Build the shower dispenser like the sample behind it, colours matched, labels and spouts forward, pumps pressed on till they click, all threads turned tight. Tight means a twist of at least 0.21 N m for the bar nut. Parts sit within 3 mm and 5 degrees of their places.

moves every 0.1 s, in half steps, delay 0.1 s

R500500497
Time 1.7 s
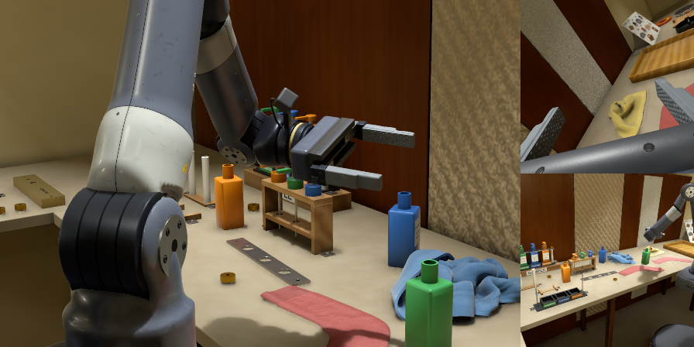C514 R545560519587506452452527416110e479487502

B500502500
B501507499
R500498500 B502515497
B503522495
B504530494
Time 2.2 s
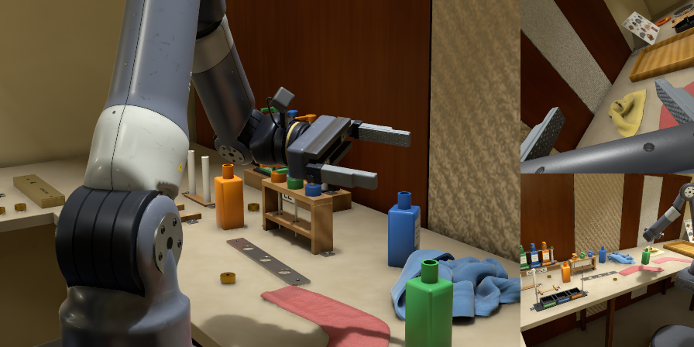C514 R543560523587506451451527417110e476487507

B504536494
B505543492
B506548491
B507554490
B508558489
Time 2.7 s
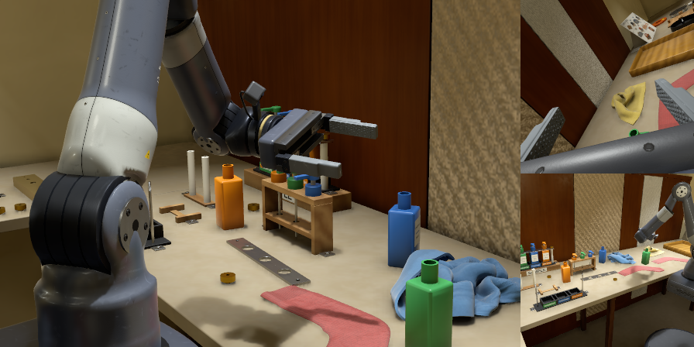C514 R531560540585506448449527418110e464487526

B509561488
B509565487
B509569487
B509570487
B510572486
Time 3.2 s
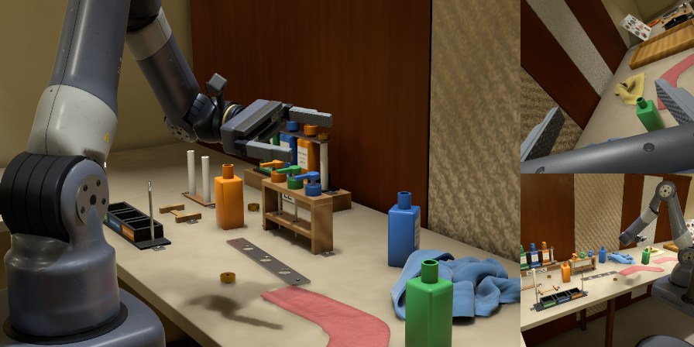C514 R516560567583506444445527421110e448487556

B510573486
B509571487
B509569487
B509567487
B509564488
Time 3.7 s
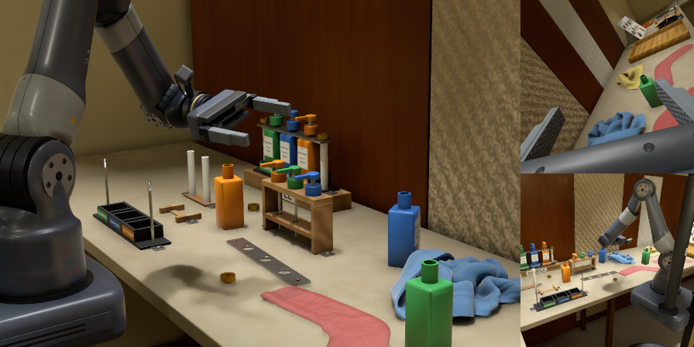C514 R501560596580506440441527424110e432487588

B508562488
B508559489
B507553490
B506547491
B505540492
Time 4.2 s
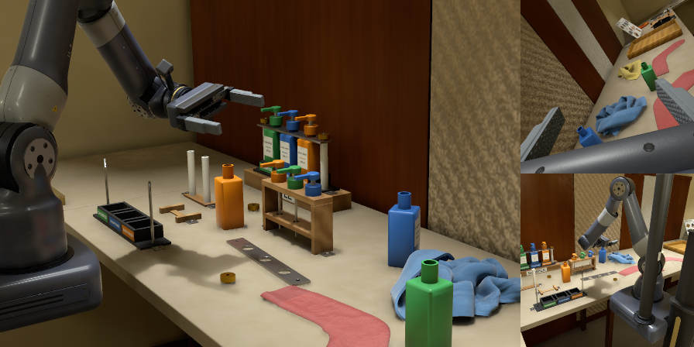C514 R490560619577506437438527426110e421487614

B504534493
B504528495
B503522496
B502514497
hold
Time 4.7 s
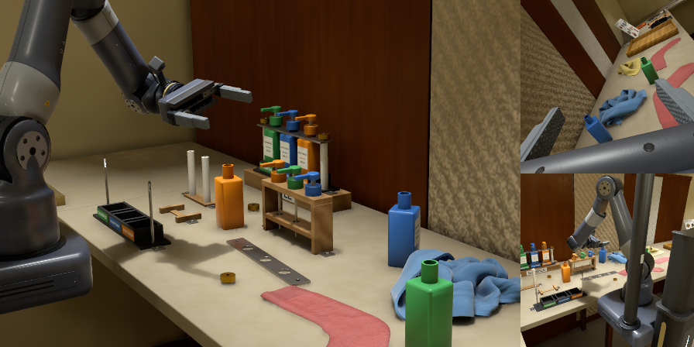C514 R485560630576506436437527427110e416487626

hold
hold
hold
hold
hold
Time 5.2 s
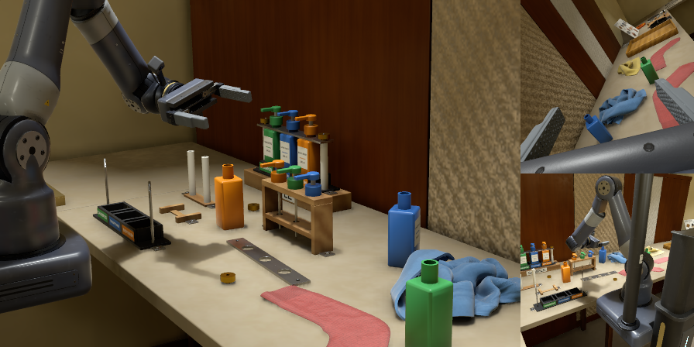C514 R485560630576506436437527427110e416487627

hold
R494506494506502503500
R486516492516504507500
R469528489527508513500
R455542489538510518500
R439554493551514522500
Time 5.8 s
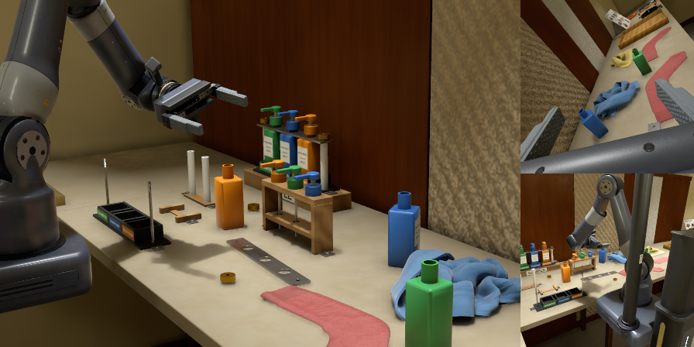C514 R480565629573521434432532434110e412484622

R426560500560518525500
R418560512564520527500
R411556525565520528500
R405548536568522528500
R405540544567524527500
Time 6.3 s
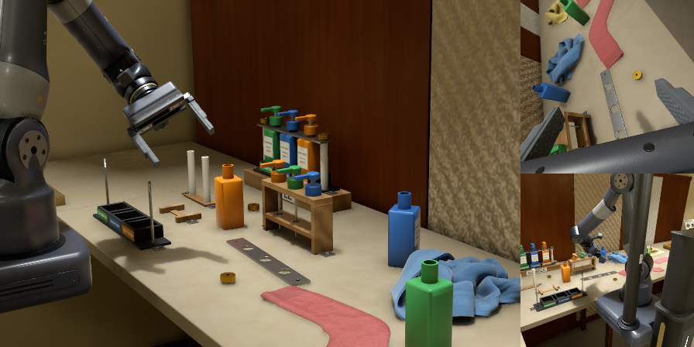C514 R456582633549574454413542473110e402478607

R404528554567526527500
R406516564565528528500
R406504570567530529500
R410492574565530528500
R421482568558528527500
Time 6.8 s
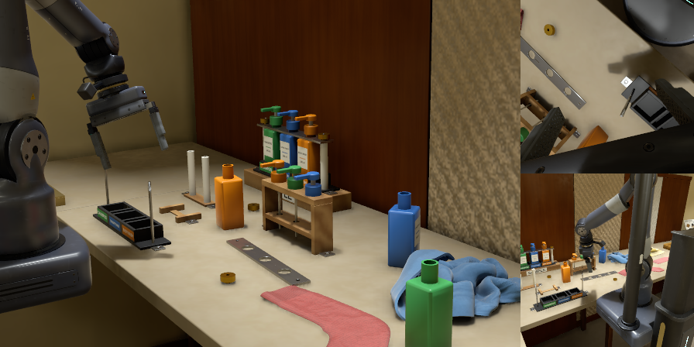C514 R434586648524597493404525514110e394476590

R435476557550524524500
R456478538535518518500
R475484526523512511500
R489492514511506506500
hold
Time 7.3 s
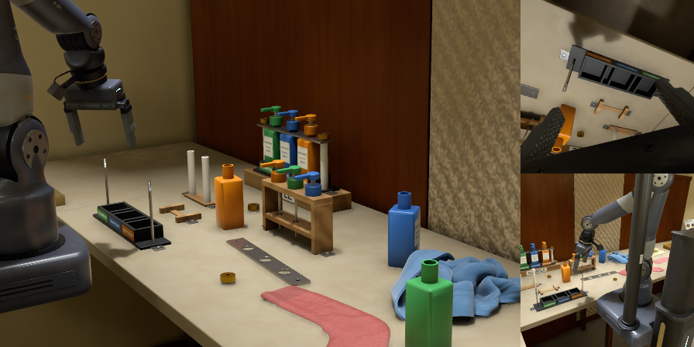C514 R420581660510597524406501535110e390477581

hold
hold
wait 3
R501498496
hold
R501500499
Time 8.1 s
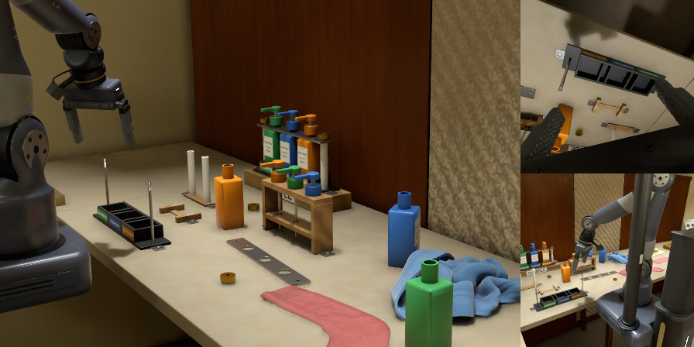C514 R420581660510597524407500536110e390477580

hold
R501500501500500500496
R507504516
R514510537501498501489
R526516568503498500500
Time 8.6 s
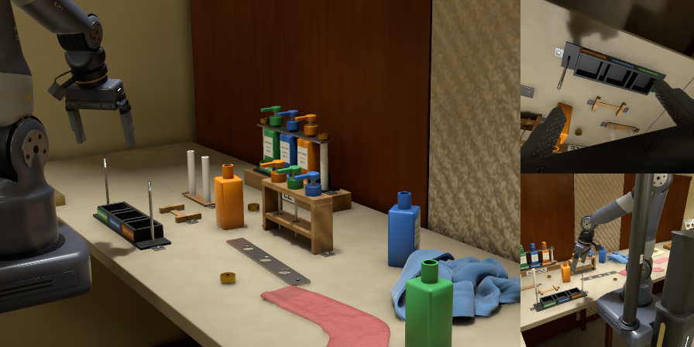C514 R422582664509597525406500535097e392476586

R534522590504500499488
R540526607
R543528613504500499487
R546528619506500497500
R546528619506500497487
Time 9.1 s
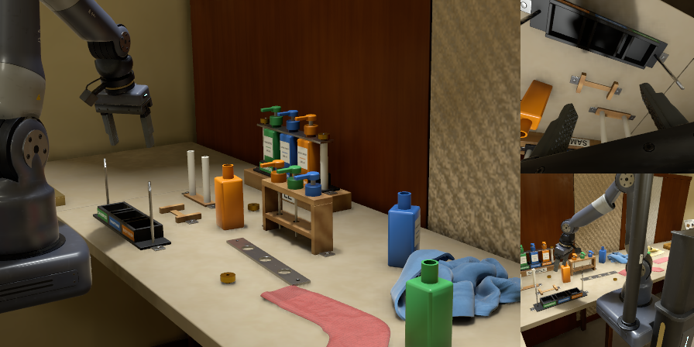C514 R432589692510596527406500535075e403480615

R544528617506500497500
R546528619506498497486
R544528620506498497500
R544528617504500499488
R540524607504500499500
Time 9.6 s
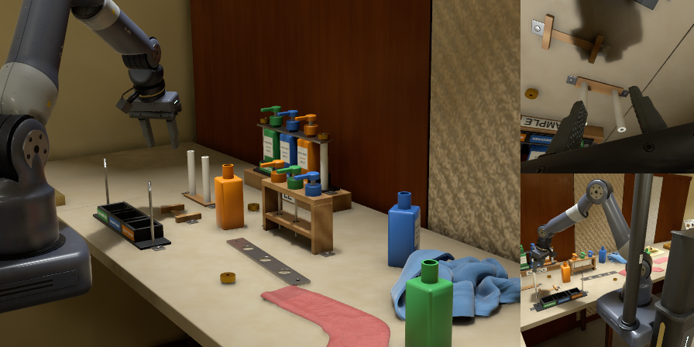C514 R444597725512595530406500534044e413495641

R537520593506500497497
R527514569
R516508544
R506500520503500500500
R501498504
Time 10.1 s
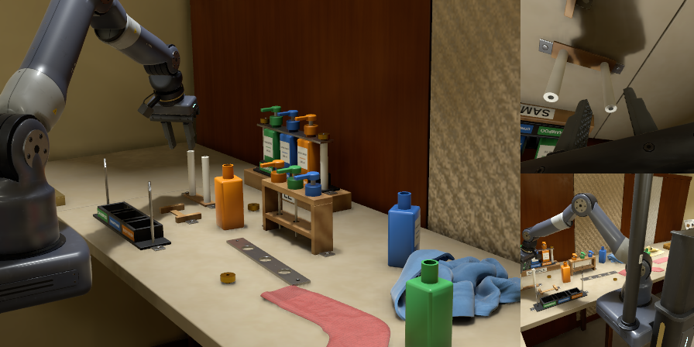C514 R450602742512594533406500534041e418506653

hold
hold
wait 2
R499496499
hold
hold
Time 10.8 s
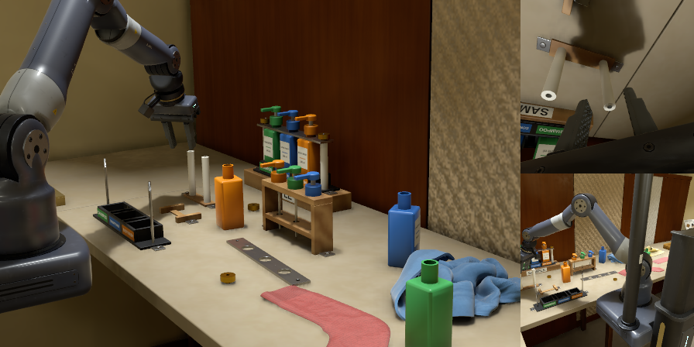C514 R450601742513594533406500535041e418505652

R499496496
hold
R500498497
R503504503
R506514511
R510526518
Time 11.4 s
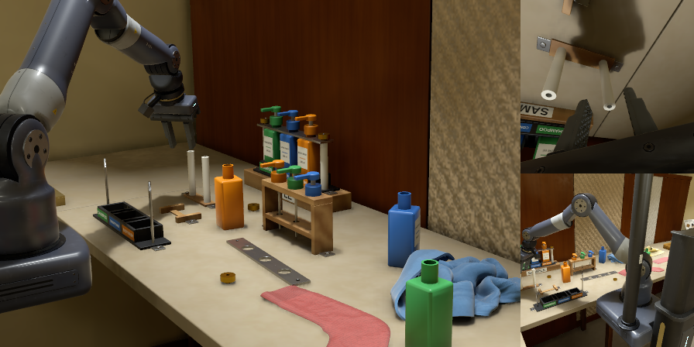C514 R451602742513594533406500534041e418507653

R514538525
R516542527
R513542524
R509536517
R504530510
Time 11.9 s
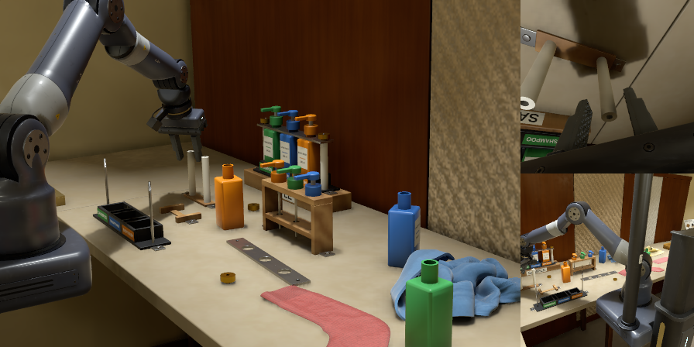C514 R454612749512594533406500534041e421517661

R503518506
hold
R499500499
hold
hold
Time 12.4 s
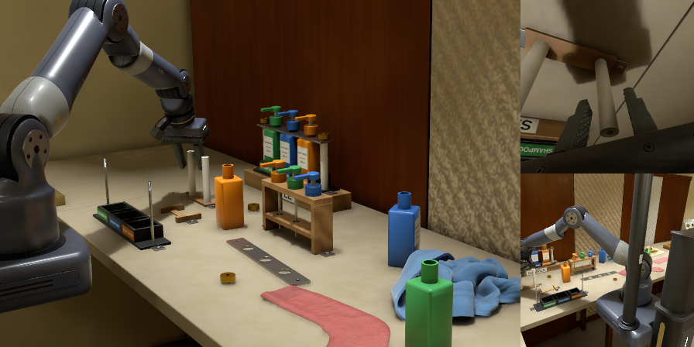C514 R454616750513594533406500534041e422519662

R500496497500500500460
hold
hold
hold
hold
hold
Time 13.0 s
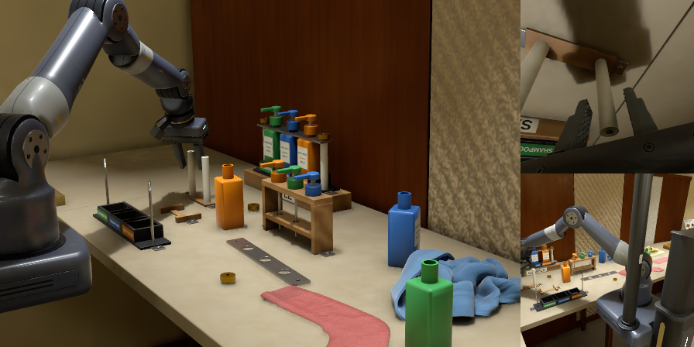C514 R455616750513594533406500534033e422519662

hold
hold
hold
hold
R500490497
R500474497
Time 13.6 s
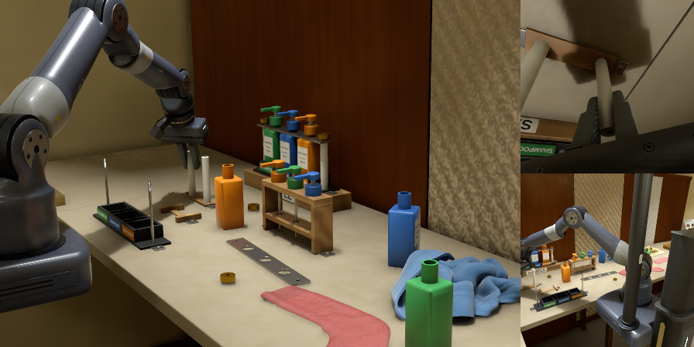C514 R455616750513594533406500534016e422519662

R497460497
R496450496
R484444487
R467442473
R449444458
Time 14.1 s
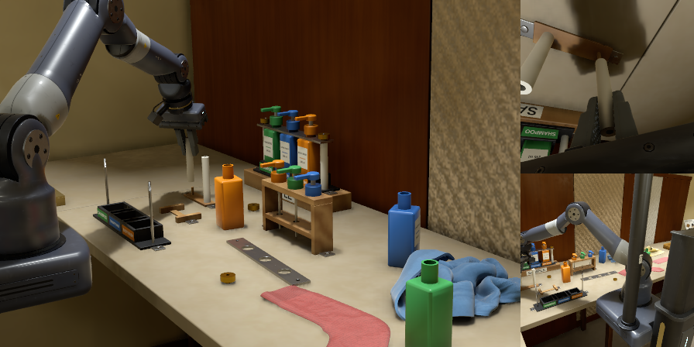C514 R452604749513594533406500535016e418510657

R433444445
R423442435
R418442433
R416442431
R416444431
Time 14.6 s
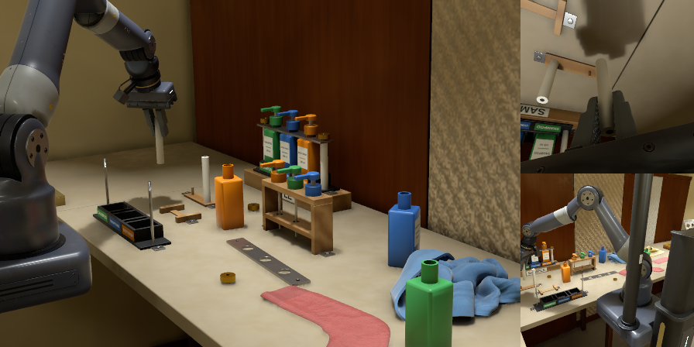C514 R433589733513593533406501535016e406492640

R418446433
R420448435
R432460444
R443474455
R463494469
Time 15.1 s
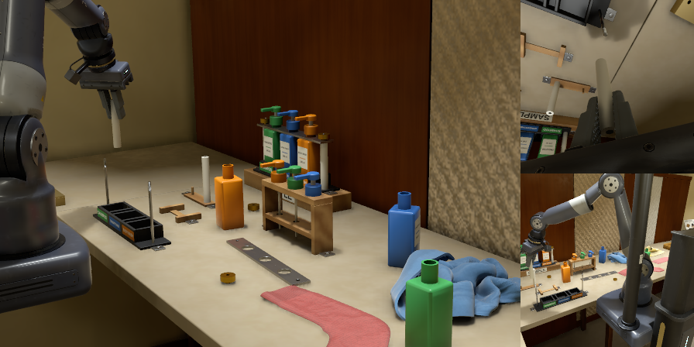C514 R413577717513593533406501535016e397482622

R482510485
R494514494
R500508497
hold
hold
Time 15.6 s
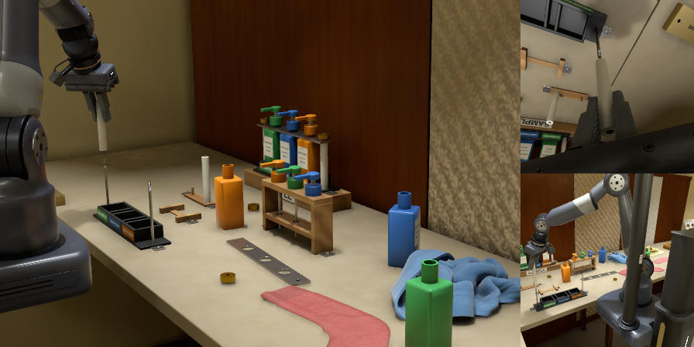C514 R409579714513594533406501535016e396482621

hold
hold
R503500500
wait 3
R500500497501500499500
R499504496
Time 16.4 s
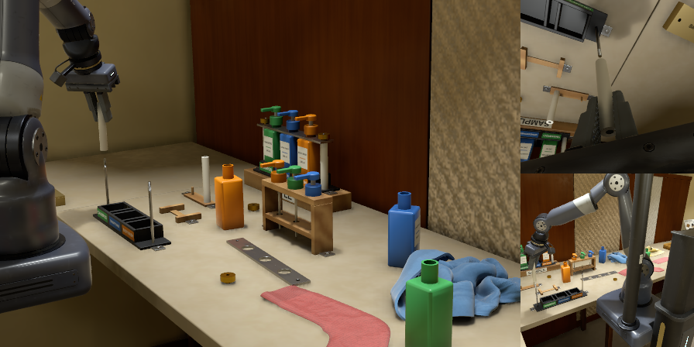C514 R409579715513594533406501535016e396482622

R497508494503500497500
R497510494
R497508494503500500500
R499510496503500500500
R500510494
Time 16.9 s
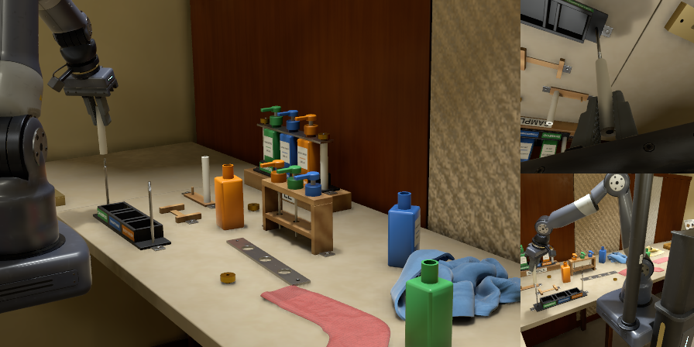C514 R409581714514593535406501535016e396482622

R499510496501500499500
R500510497
R501510499
R501508499
R501498499
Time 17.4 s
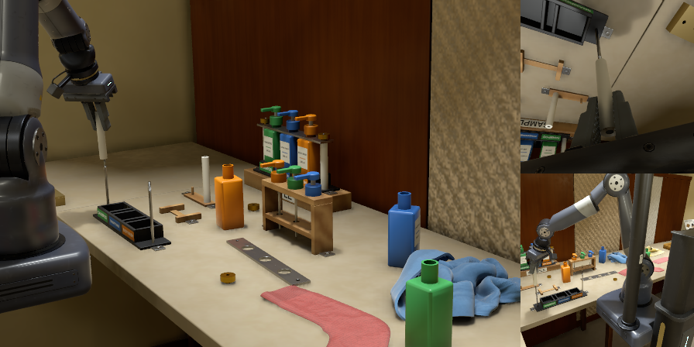C514 R408583713515592536406502535016e396482622

hold
hold
hold
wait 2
R500492497
R500484497
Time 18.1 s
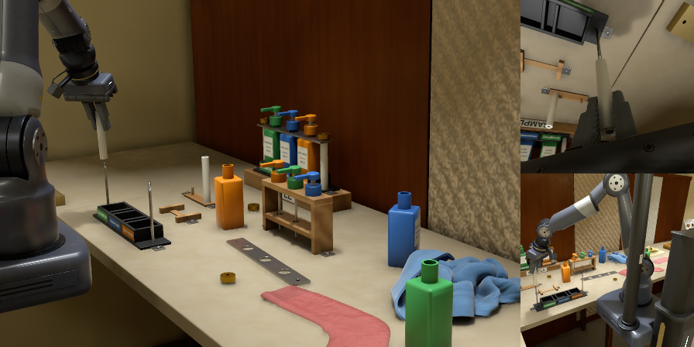C514 R409583713515592536406502535016e396482622

R500480497
R501482499
R501490499
hold
hold
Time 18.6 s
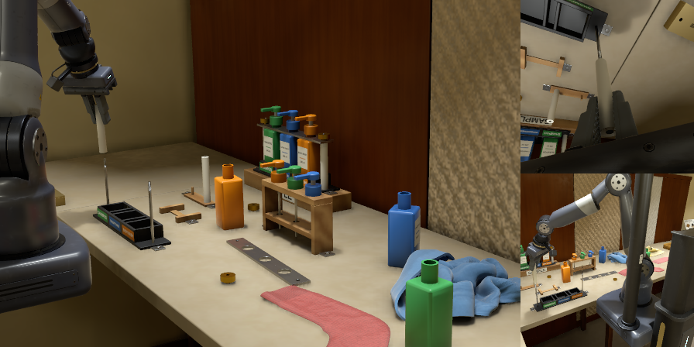C514 R409580713515592536406502535016e396482620

R500498497
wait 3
R500502497
R500506497
R500510497
R500510497
R503510497
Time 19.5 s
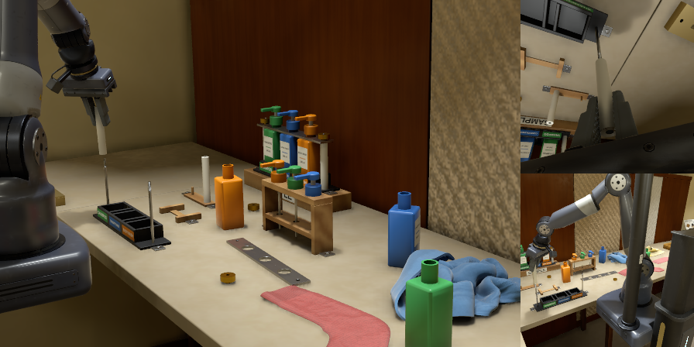C514 R408581713515592536406502535016e396482621

R503508497
R501510499
R499510499
R500508497
R500498497
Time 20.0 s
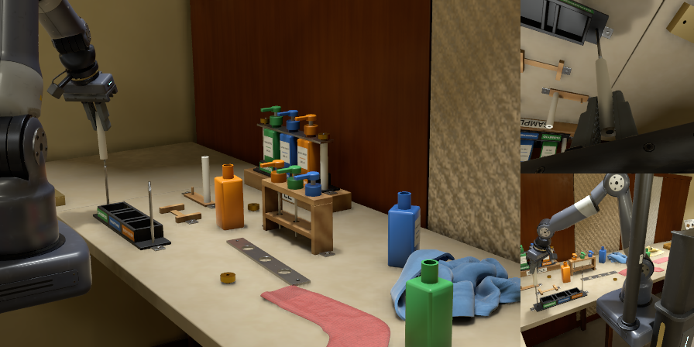C514 R409583713515592536406502535016e396482622

hold
hold
hold
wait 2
R500490497
R500484497
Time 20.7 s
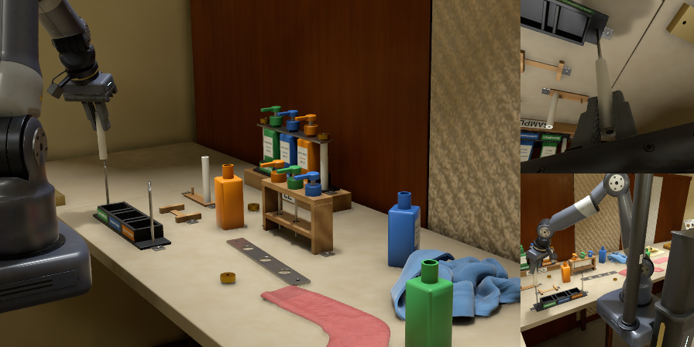C514 R409583713515592536406502535016e396482622

R501480499
R501482499
hold
hold
hold
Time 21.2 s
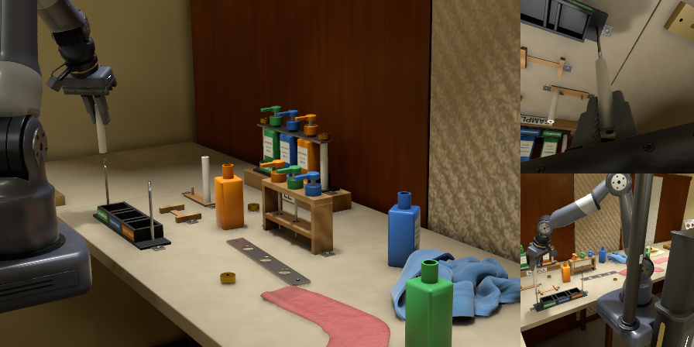C514 R409580713515592536406502535016e396481620

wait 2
R501502499
R500508500
R499512499
R500510497
R503510497
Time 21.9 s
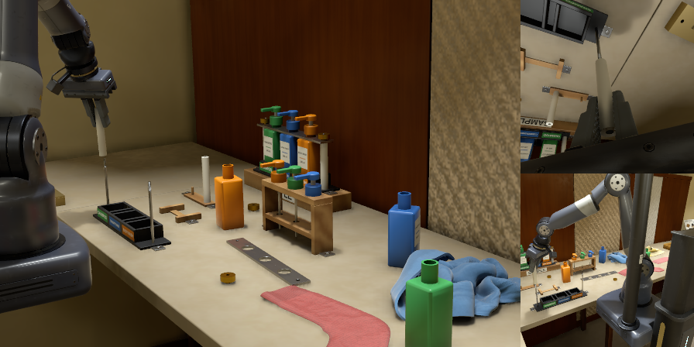C514 R408582713515592536406502535016e396482621

R501510499
R500510497
R500508497
R501498499
hold
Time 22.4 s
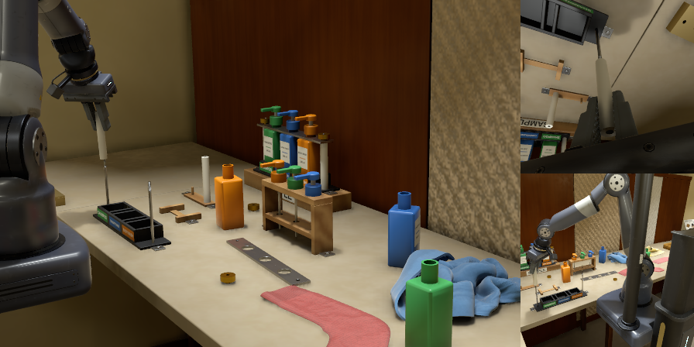C514 R408583713515592536406502535016e396482622

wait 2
R500498497
hold
R500496497
R500490497
R500484497
R501482499
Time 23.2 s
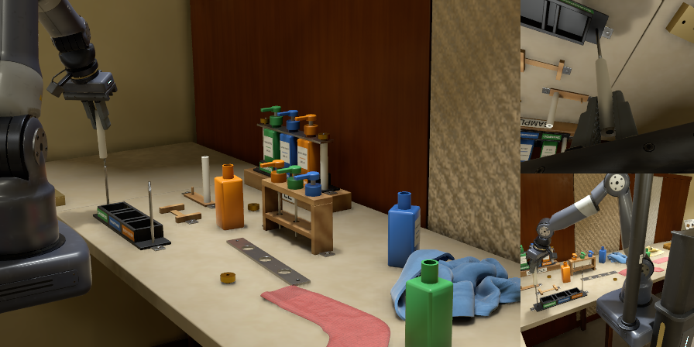C514 R408582713515592536406502535016e396482621

R501484499
R501490499
hold
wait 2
R500498497
R500500497
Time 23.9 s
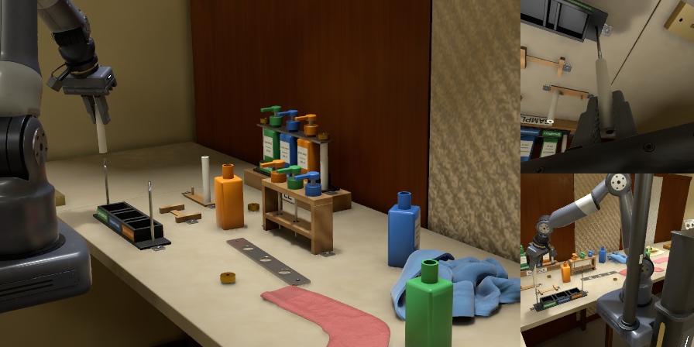C514 R409580713515592536406502535016e396481620

R500504497
R500508497
R500510497
R501510499
R501510499
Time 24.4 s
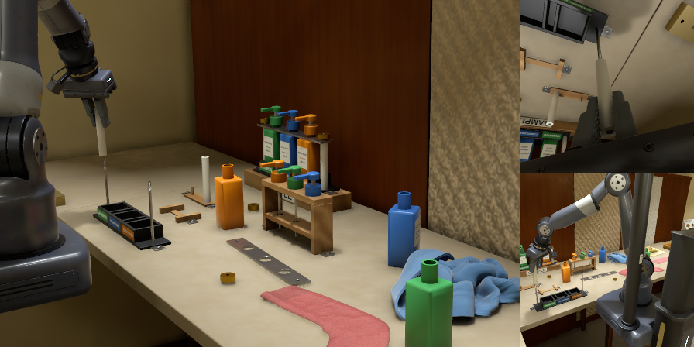C514 R408582713515592536406502535016e396482621

R501510499
R500510497
R500508497
R500498497
hold
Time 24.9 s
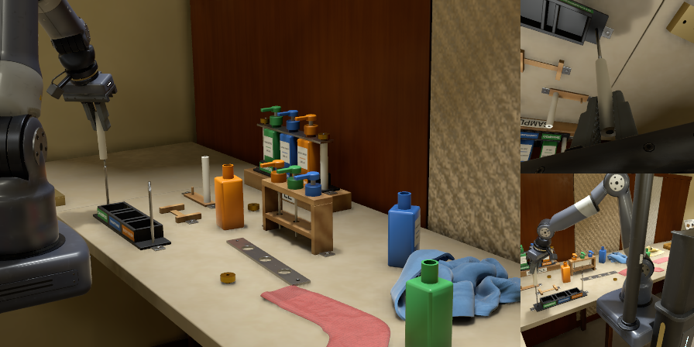C514 R408583713515592536406502535016e396482622

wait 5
R501502499
R501504499
R500506497
hold
hold
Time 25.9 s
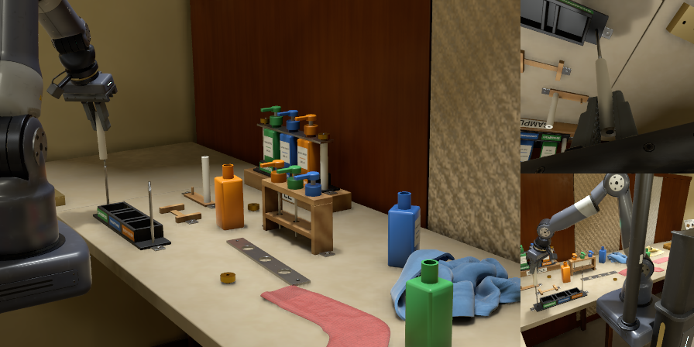C514 R408583713515592536406502535016e396482622

R501504499
hold
R503504497
R501504496
R500504497
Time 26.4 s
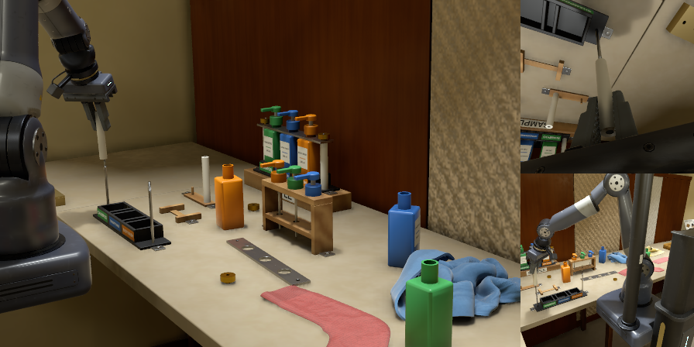C514 R408583713515592536406501535016e396482622

hold
R499504499
hold
R501504501
hold
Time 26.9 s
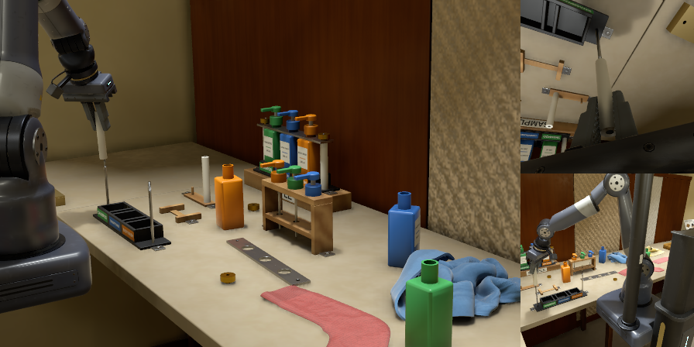C514 R408583713515592536406502535016e396482622

R503504500
R504504499
R506504497
R504504496
R503504494
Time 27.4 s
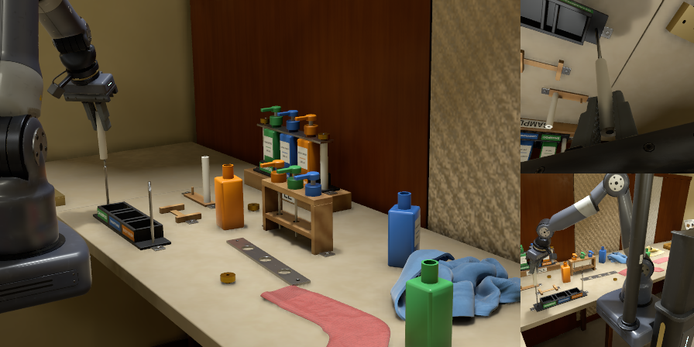C514 R409584714515592536406501535016e396482622

R501502496
hold
R500502497500500500500
R500502497
R501502499501500501500
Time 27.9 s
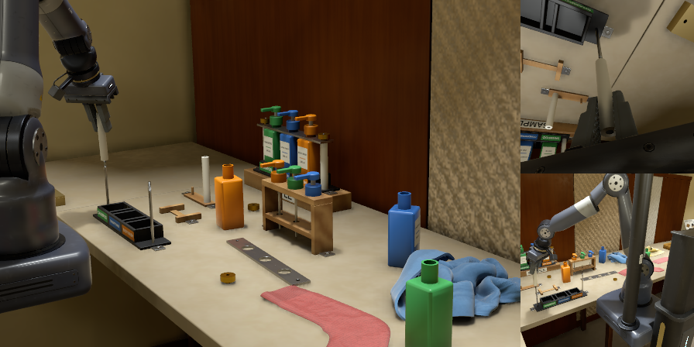C514 R409585714515592537406501535016e396482622

R500504500
R500504500503498500500
R500504497
R500504497
R501504499
